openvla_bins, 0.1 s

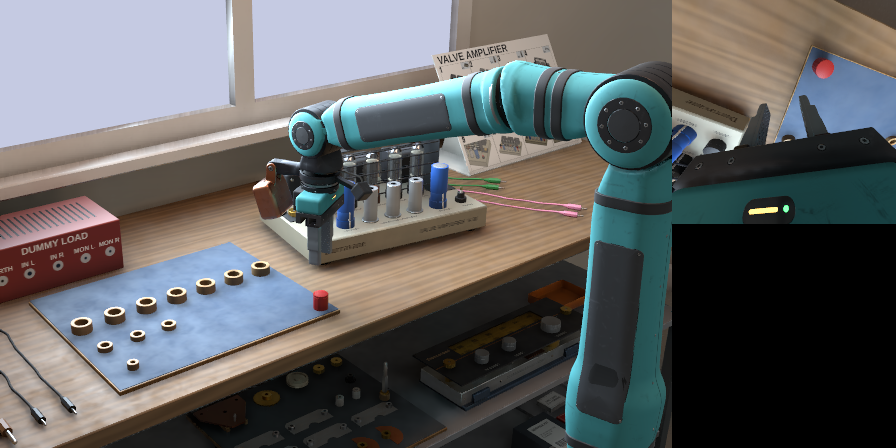R -27 49 1604, 0 92 40, -35 37 -86, 42. Camera 762, 1 -92 -40

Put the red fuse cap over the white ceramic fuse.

128 133 122 128 141 134 97
